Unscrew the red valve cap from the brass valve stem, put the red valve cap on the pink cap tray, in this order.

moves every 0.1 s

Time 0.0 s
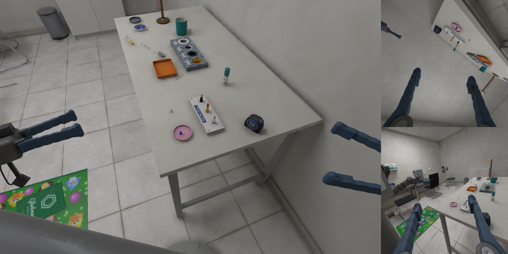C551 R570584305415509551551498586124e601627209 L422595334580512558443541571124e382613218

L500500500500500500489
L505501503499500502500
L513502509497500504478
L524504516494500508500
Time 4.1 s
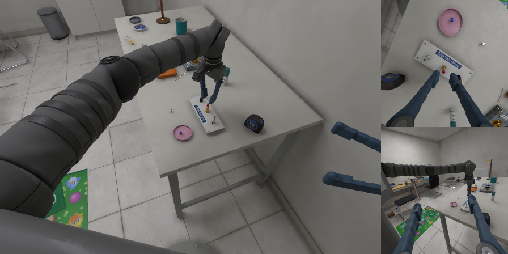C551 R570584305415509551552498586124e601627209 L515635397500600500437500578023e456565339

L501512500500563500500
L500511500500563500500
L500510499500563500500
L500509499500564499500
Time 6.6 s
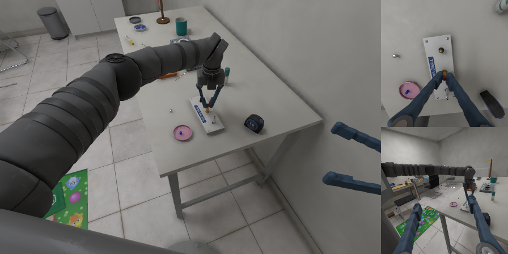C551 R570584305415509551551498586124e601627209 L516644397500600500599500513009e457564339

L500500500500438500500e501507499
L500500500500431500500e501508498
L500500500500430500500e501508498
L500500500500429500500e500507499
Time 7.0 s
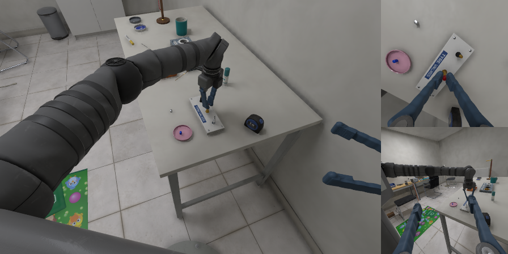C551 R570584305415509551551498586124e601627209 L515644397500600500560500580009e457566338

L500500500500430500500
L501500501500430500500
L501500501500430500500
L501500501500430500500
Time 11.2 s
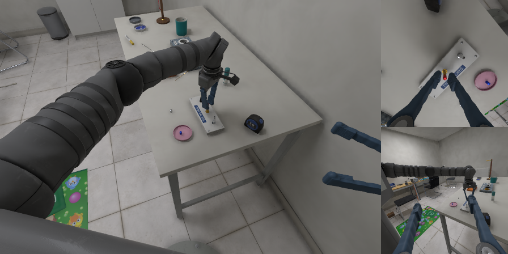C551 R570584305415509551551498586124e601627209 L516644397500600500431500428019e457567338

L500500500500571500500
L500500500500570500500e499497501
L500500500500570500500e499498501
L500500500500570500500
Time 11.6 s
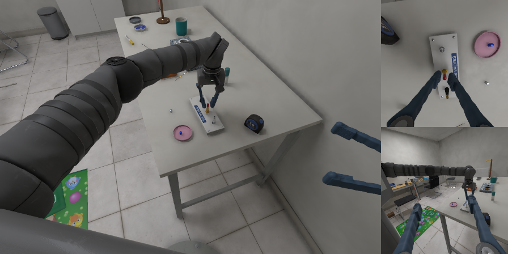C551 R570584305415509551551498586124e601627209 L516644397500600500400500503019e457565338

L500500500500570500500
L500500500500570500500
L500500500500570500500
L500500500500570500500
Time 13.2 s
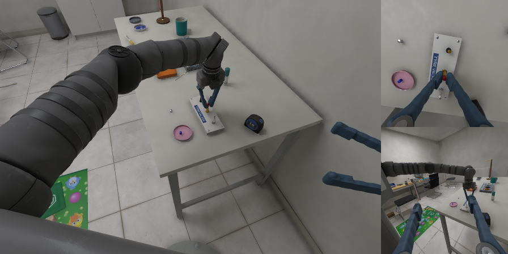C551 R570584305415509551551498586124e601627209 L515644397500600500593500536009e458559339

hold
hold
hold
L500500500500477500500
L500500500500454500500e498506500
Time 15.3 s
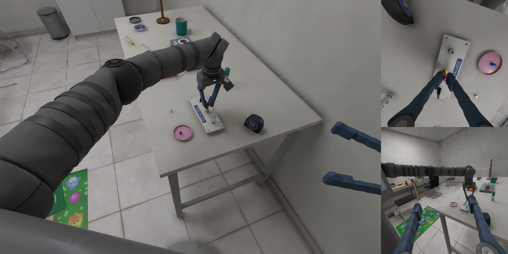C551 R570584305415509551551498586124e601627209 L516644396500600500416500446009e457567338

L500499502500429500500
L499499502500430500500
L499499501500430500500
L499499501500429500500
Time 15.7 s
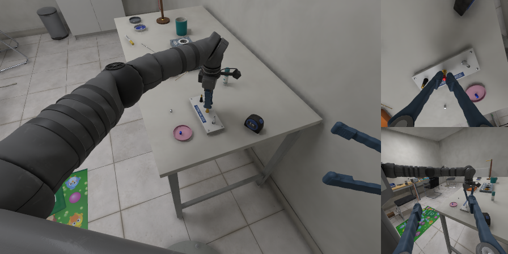C551 R570584305415509551551498586124e601627209 L516644396500600500484500401009e457569338

L499499501500429501500
L499499501500429500500e502510497
L499499501500429500500
L499499501500433500500
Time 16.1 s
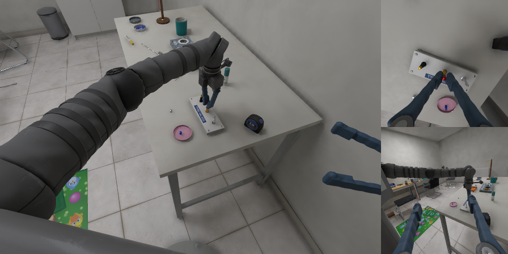C551 R570584305415509551551498586124e601627209 L516644397500600500562500422009e457572337

L499498500500452500500
L499497500
L500497500500492500500
hold
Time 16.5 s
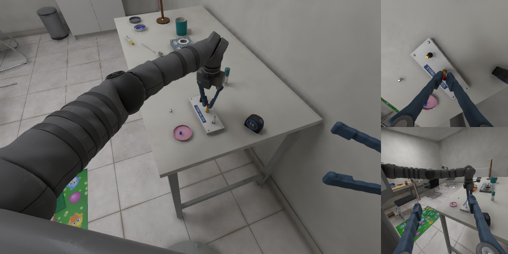C551 R570584305415509551551499586124e601627209 L516644397500600500589500454009e458573336

hold
hold
L500498500500501500510
hold
L500499500
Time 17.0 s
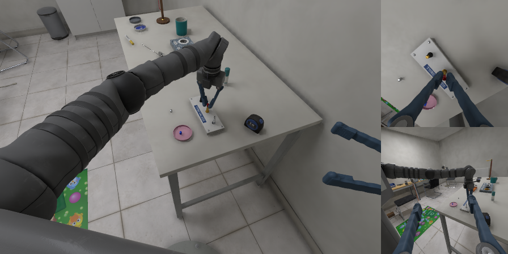C551 R570584305415509551551498586124e601627209 L516644397500600500589500455009e458573337

L500500500500504500500
L500502500500523500500
L500501500500545500500
L500500500500563500500
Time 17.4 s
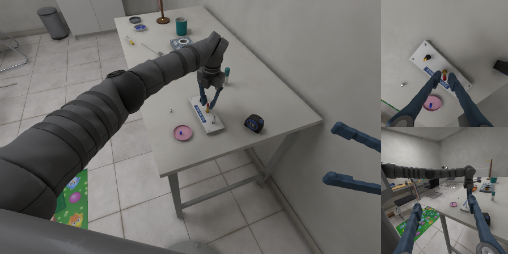C551 R570584305415509551552498586124e601627209 L516644397500600500577500436019e458572337

L500500500500569500500
L500501500500570500500
L500500500500570500500
L499500500500570500500
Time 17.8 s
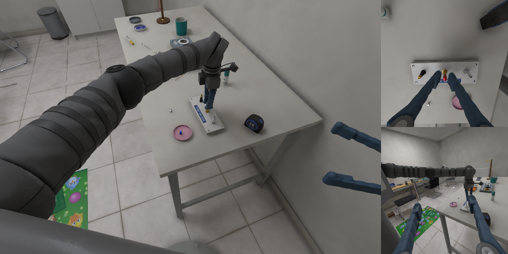C551 R570584305415509551552498586124e601627209 L516644397500600500506500400019e458569338

L500500500500570500500
L500500500500570500500
L500500500500571500500
L500500499500571500500
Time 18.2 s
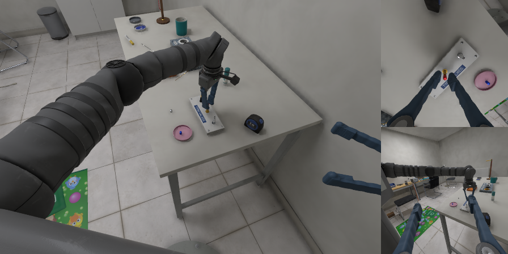C551 R570584305415509551551498586124e601627209 L516644397500600500431500428019e457567338

L500500500500571499500
L500500500500570500500
L499500500500570500500
L500500500500570500500e500498500
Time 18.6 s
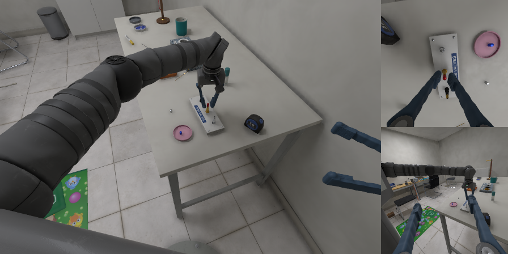C551 R570584305415509551551498586124e601627209 L516644397500600500400500503019e457564339

L500499500500570500500
L500500501500570500500
L500500500500570500500
L500500500500571500500
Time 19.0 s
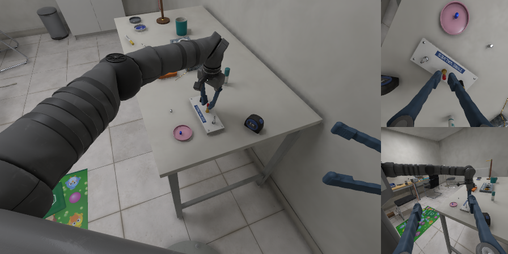C551 R570584305415509551551498586124e601627209 L515644397500600500435499576019e457563339

L500500500499571500500
L500500500500570500500
L500500500500570500500
L500500500500570500500
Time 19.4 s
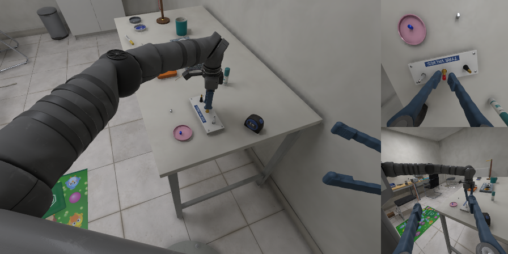C551 R570584305415509551551498586124e601627209 L516644397500600500512500599019e457561339

L499500500500571500500
L500500500499570500500
L500500500499567500481
L500500500500549500500
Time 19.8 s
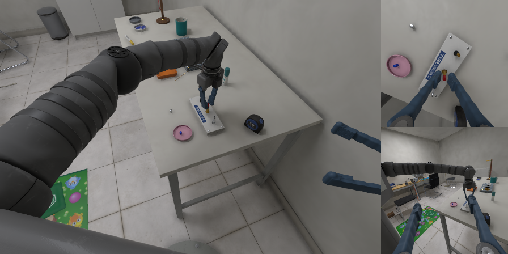C551 R570584305415509551551498586124e601627209 L515644397500600500581500559019e458560339

L501500500500529500500
hold
hold
L500500500
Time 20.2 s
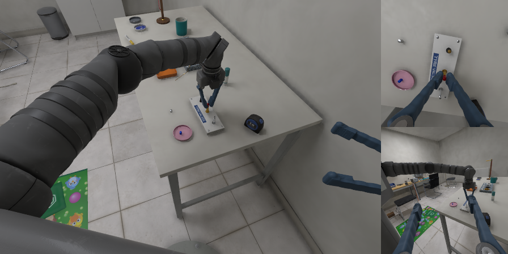C551 R570584305415509551552498586124e601627209 L515644397500600500593500536009e458559339

hold
hold
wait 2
L500500500500477500500
L500500500500454500500
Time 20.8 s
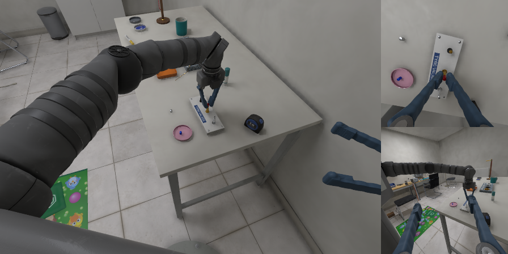C551 R570584305415509551552498586124e601627209 L515644397500600500588500548009e458559339

L500500500500435500500e498506500
L500500500500431500500e498507500
L501500500500430500500e498507500
L501500500500429500500
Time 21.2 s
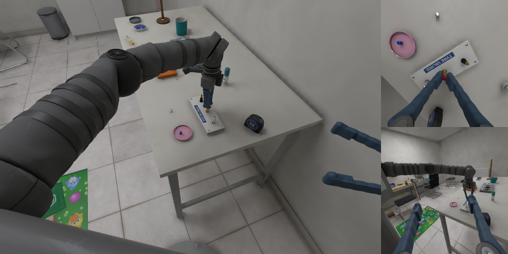C551 R570584305415509551551498586124e601627209 L515644397500600500526500596009e458561339

L501500500500429500500
L501500501500429500500
L501500501501429500500
L501500501501429500500
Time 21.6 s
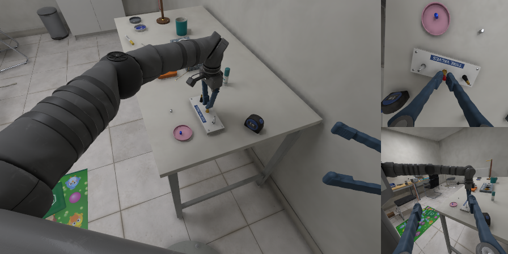C551 R570584305415509551552498586124e601627209 L515644396500600500445500584009e458563339

L501500501501429500500
L501500501500430500500
L500500502500430500500
L500500502500429500500
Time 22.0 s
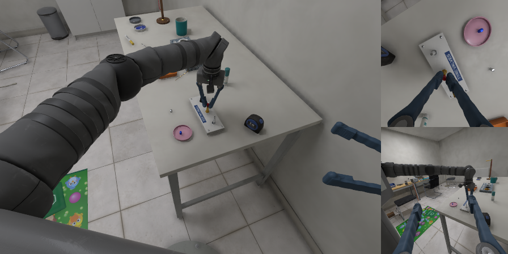C551 R570584305415509551552498586124e601627209 L515643396500600499401500516009e457564339

L500500502501429500500e499508499
L500500502501429500500e499509498
L500500502500429500500
L500500502500429500500
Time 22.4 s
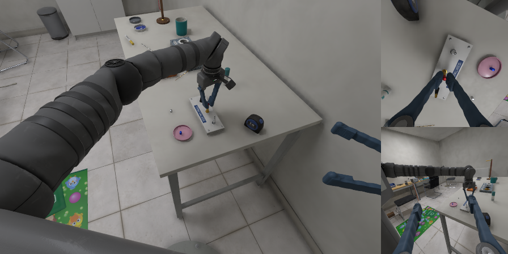C551 R570584305415509551551498586124e601627209 L516643396500600500422500437009e457567338

L499500502500429500500
L499499502500429501500
L499499501500429500500
L499499501500429500500
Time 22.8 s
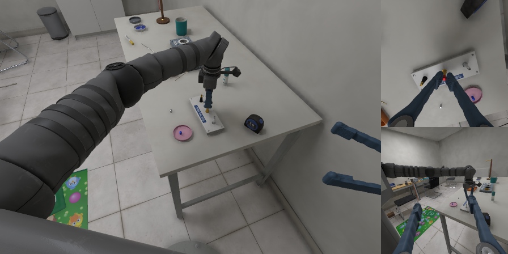C551 R570584305415509551551498586124e601627209 L516643396500600500494500400009e457568338

L499499501500429500500
L499499501500429500500
L499499501500429501500
L499499501500433500500e502510497
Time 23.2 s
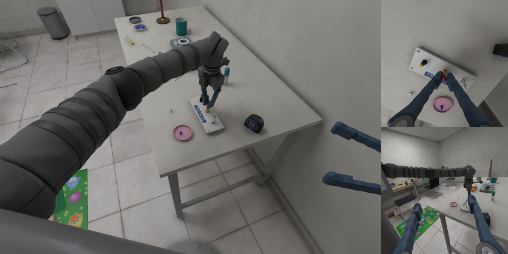C551 R570584305415509551551498586124e601627209 L516643397500600500570500429009e457571337

L499498500500453500500
L500497500500475500500
hold
L500497500
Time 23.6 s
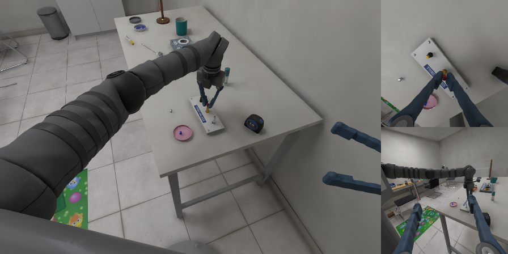C551 R570584305415509551551499586124e601627209 L516643397500600500589500455009e458573337

hold
hold
L500498500500501500510
L500499500
L500500500
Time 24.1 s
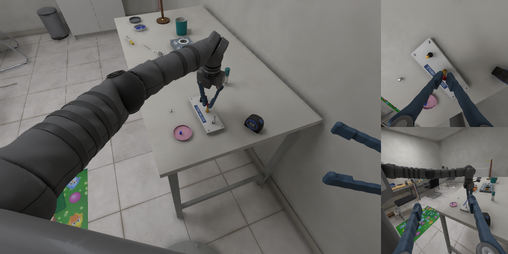C551 R570584304415509551551498586124e601627209 L516643397500600500589500454014e458572337

L500501500500504500500
L500502500500523500500
L500501500500545500500
L500501500500562500500
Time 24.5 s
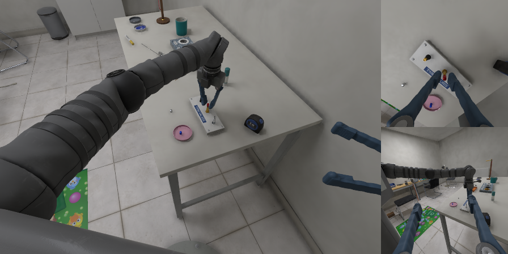C551 R570584305415509551552498586124e601627209 L516643397500600500577500436019e458572337

L500501499500568500500
L500500500500570500500
L500499500500570500500
L500500500500571500500
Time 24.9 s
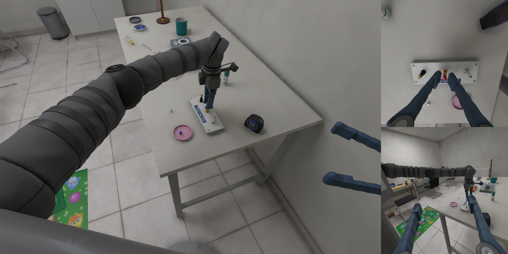C551 R570584305415509551552498586124e601627209 L516643397500600500506500400019e457569338

L499501500500570500500
L499500500500570500500
L500500500500570500500
L500500500500571500500
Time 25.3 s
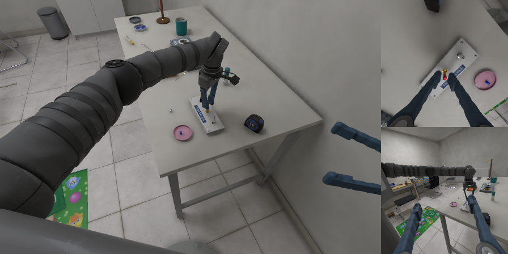C551 R570584305415509551551498586124e601627209 L515643397500600500431500428019e457567338

L500500500500571500500
L500499500500570500500
L500500500500570500500
L500500500500570500500
